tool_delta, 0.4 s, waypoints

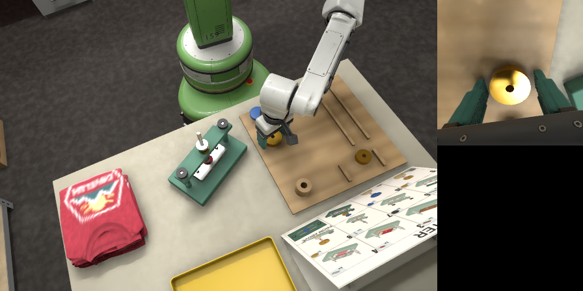R 77 836 443, 0 100 0, -83 0 -56, 68. Base. Camera 1660, -9 89 45, 99 10 0

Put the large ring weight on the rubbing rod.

R500500500500500500477 B500500500
